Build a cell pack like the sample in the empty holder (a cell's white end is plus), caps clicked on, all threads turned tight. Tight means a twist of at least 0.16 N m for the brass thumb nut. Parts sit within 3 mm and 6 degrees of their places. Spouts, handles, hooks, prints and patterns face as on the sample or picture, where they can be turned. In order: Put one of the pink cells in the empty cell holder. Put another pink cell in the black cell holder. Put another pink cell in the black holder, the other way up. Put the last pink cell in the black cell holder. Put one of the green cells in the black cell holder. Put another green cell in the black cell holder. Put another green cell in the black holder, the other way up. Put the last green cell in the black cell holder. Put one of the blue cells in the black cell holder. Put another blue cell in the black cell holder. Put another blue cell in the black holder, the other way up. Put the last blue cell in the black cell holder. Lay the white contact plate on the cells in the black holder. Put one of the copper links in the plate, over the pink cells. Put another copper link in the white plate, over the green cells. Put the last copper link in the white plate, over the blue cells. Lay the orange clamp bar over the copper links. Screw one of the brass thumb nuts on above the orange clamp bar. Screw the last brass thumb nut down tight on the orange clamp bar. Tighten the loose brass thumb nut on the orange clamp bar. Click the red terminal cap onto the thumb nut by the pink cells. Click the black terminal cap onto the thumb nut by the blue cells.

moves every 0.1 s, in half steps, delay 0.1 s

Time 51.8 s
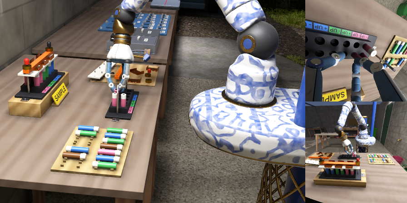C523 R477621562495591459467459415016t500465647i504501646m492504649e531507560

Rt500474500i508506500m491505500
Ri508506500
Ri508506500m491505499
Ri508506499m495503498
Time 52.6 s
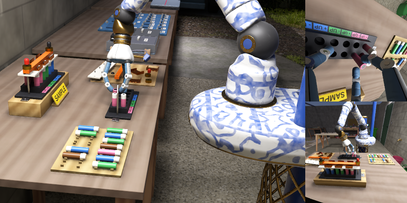C523 R477621561495591459467459415053t500439647i518511646m482510647e531507560

hold
hold
hold
hold
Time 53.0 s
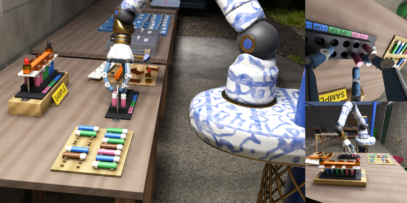C523 R477621561495591459467459415053t500439647i519511647m482510647e531507560

hold
R500496500
R500482500
R499464498502504499500
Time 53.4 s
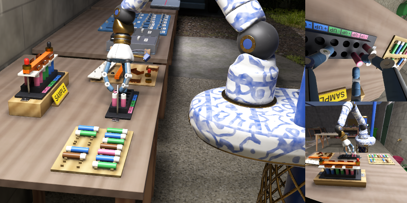C523 R477620562495591459467459415053t500439647i519511647m482510647e531507559

R501438494504512499500
R500420484510520500500
R501422460516532497500
R499436432521542494500
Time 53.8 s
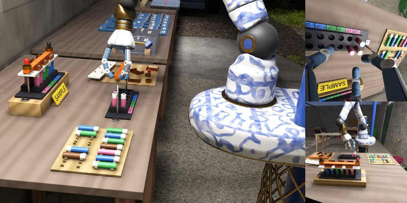C523 R477605558490594467454466418053t500439647i519511647m482510647e539496548

R499462403521546491500
R498486386521546491500
R495508380520546489500
R491522381516546487500
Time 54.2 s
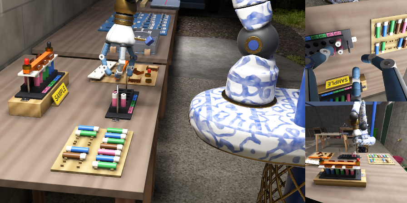C523 R477601535490598486426483434053t500439647i519511647m482510647e544488529

R489532382511546488500
R489536382508548491500
R489538382507548492500
R488540384503548495500
